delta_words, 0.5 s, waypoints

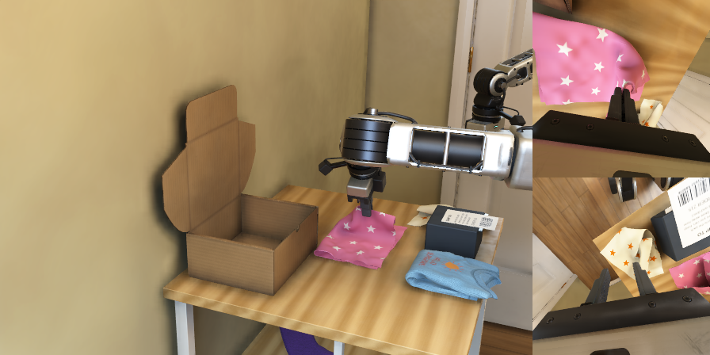R 521 506 1474, -1 100 0, -67 -1 -74, 41. L 231 572 1365, 16 92 36, 38 -39 84, 2. Base. Camera 652, 0 34 94, 100 0 0

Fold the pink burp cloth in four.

R away 1 tipaway 0 L right 4 down 4 away 8 tipnear 3 tipleft 1 close 2 B500500500
